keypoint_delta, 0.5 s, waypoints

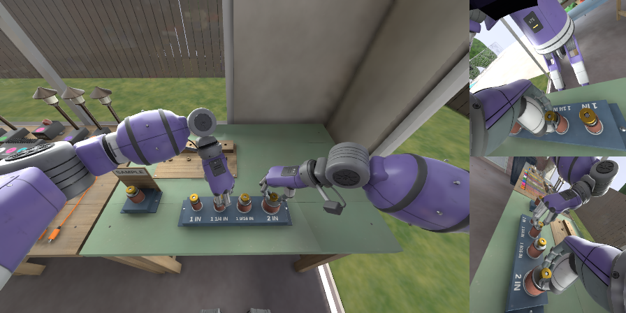R 119 432 227, 0 100 0, -89 0 46, 20, tips 15 28 124, 24 63 125, 6 64 124, -10 42 57. L -49 431 226, 0 100 0, -48 0 88, 20, tips 17 -29 125, 23 -65 125, 6 -64 125, -10 -41 58. Base. Head 0 48. Camera 527, 0 74 67, 100 0 0

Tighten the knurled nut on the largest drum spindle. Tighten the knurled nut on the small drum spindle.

R500499500502500543497500459t499499500i500502500m500500500r500500500 L500500500474500465524500532t500500499i500498500m500497500r500500499 B500500500
